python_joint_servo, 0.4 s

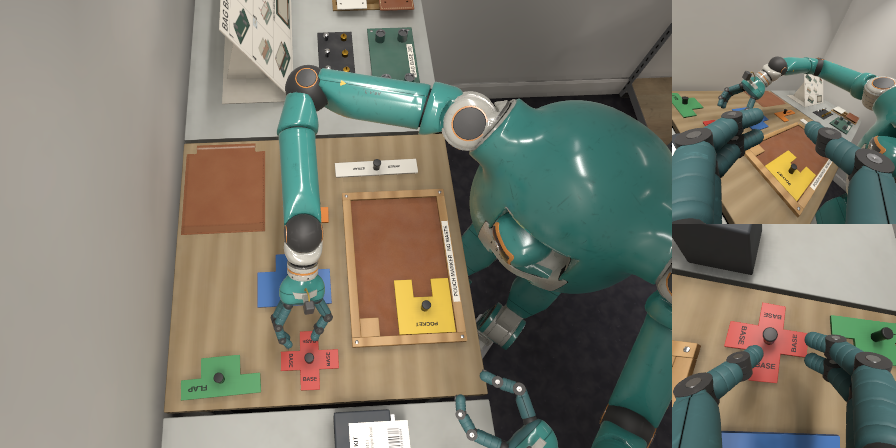R joints 68 84 -56 113 -102 41 -96, 556 -235 79, 51 41 -76, 78 -59 20, 40, tips 0 -29 145, 12 28 147, -12 28 147. L joints 51 27 8 103 -69 88 -116, 453 74 257, -13 -99 -7, -94 10 32, 40, tips 0 29 145, 12 -28 146, -12 -28 146. Torso joints 435. Base. Camera 701 -30 1158, -32 -27 -91, -67 74 2
right.servo_j([1.193, 1.460, -0.976, 1.979, -1.780, 0.710, -1.677])
right.gripper.move(0.040)
right.move_thumb(0.000, -0.029, 0.145)
right.move_index(0.012, 0.028, 0.147)
right.move_middle(-0.012, 0.028, 0.147)
left.servo_j([0.897, 0.477, 0.139, 1.801, -1.199, 1.529, -2.017])
left.gripper.move(0.040)
left.move_thumb(0.000, 0.029, 0.145)
left.move_index(0.012, -0.028, 0.146)
left.move_middle(-0.012, -0.028, 0.146)
torso.move(0.435)
base.move(0.000, 0.000, 0.000)

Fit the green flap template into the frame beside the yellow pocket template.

right.servo_j([1.228, 1.359, -0.961, 1.859, -2.034, 0.832, -1.307])
right.move_thumb(0.000, -0.029, 0.146)
left.gripper.move(0.039)
left.move_index(0.012, -0.028, 0.147)
left.move_middle(-0.012, -0.028, 0.147)
